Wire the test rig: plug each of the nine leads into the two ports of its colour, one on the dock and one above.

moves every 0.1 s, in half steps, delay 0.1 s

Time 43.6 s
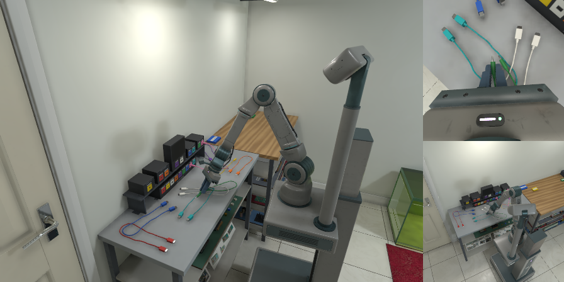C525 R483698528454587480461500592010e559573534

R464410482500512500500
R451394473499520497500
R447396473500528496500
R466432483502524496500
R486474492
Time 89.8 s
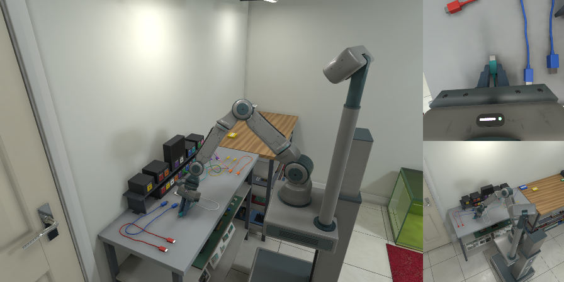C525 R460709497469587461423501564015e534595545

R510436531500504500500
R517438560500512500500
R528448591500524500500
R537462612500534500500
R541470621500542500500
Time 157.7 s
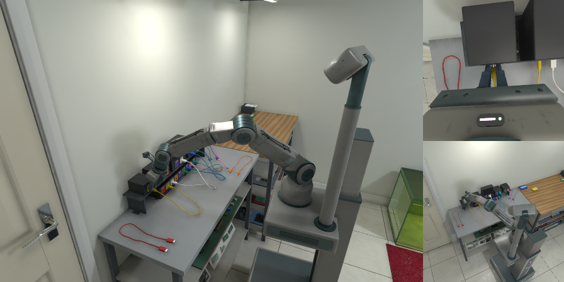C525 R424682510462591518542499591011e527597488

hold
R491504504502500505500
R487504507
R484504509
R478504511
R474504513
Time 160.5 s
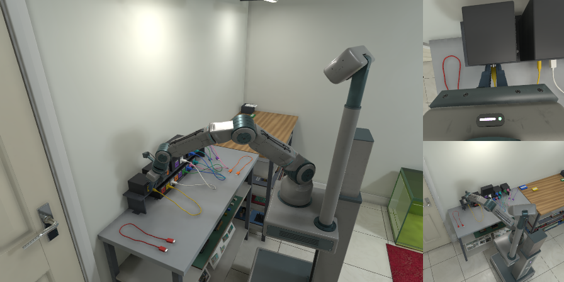C525 R424682510462591518542500591011e527597488

R509506496
R524512490
R539518483499500497500
R544526479497500494500
R546536475494500490500
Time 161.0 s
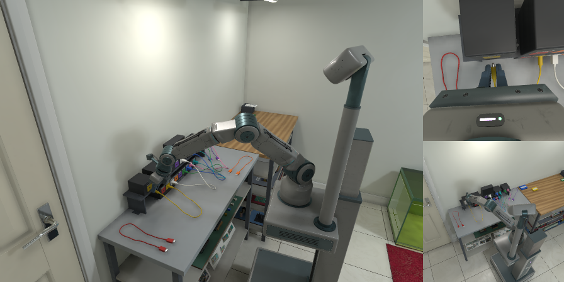C525 R429685507460590518542500591011e532593485

R536552481493500484500
R520564488491500479500
R507572495490500476500
R505570496489500478500
R502560496493500487500
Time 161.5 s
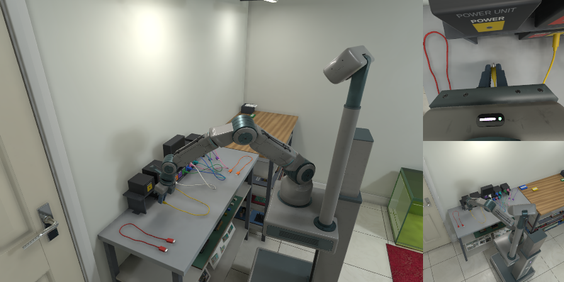C525 R436700503476596511542500591011e525601488

R500548500497500496500
R500534500
R501522503500500500511
R502512501
R500504500
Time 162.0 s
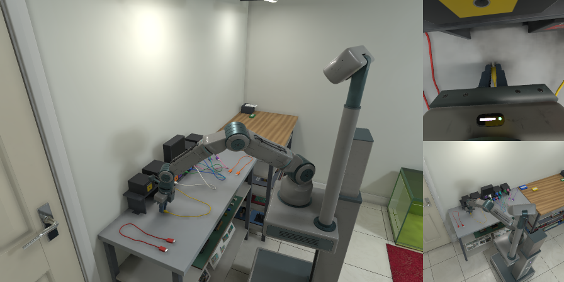C525 R436711503480598510542500591022e521606489

hold
hold
hold
hold
hold
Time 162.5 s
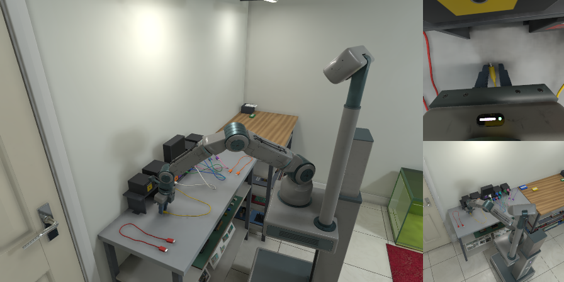C525 R436711503480598510542500591022e521606489

hold
hold
hold
hold
hold
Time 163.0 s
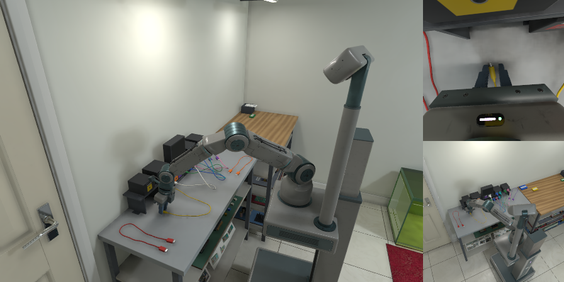C525 R436711503480598510542500591022e521606489

hold
R505498496503496511500
R508498493508490523500
R512496491511488526500
R510500494511488526500
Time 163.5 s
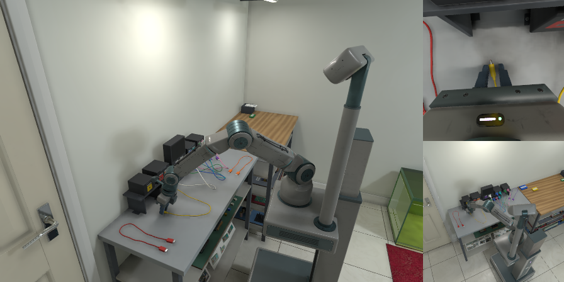C525 R437711502467594512537501593022e525601486

R506502497
R503502499502498505500
hold
R500502500
R500502500500500500478
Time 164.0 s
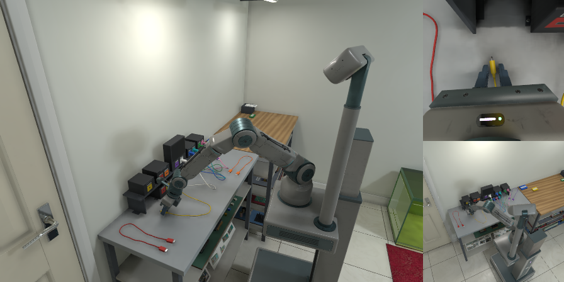C525 R438711501460591514534501594022e527599484

hold
hold
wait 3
R500480500501500498500
R500456500
R502430501500506500500
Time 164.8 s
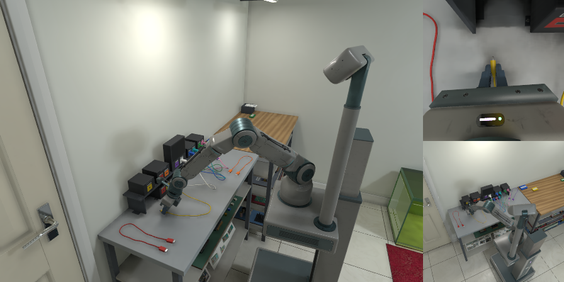C525 R438708501460591514534500594011e529597484

R501414503500512500500
R500400504501512498500
R497398505501510498500
R483422514500506500500
R469458519
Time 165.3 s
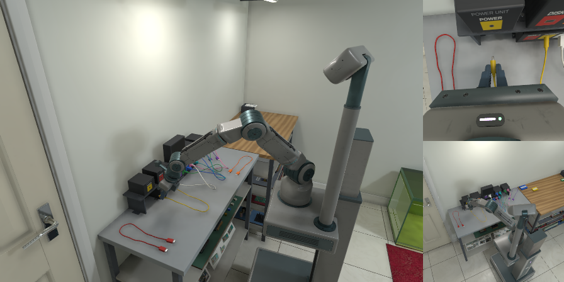C525 R438684502462591518542500591011e537589483

R462490523
R465502517
R479504509
hold
hold
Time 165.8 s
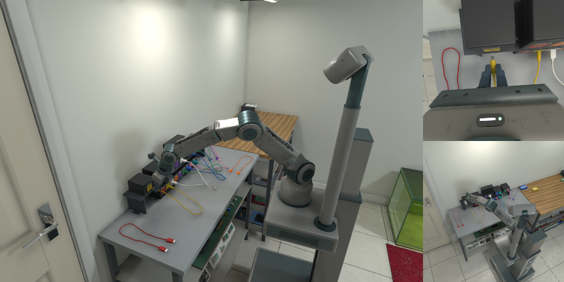C525 R430682507462591518542500591011e532593486

hold
R499498502
R498498504
R494498506
R492498507
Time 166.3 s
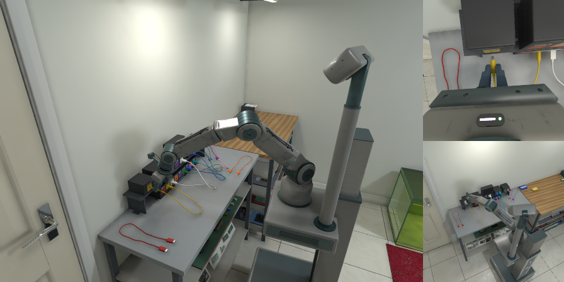C525 R430681507462591518542500591011e532593486

R491498504
R491500504
R491500504
R490500506
R491500509
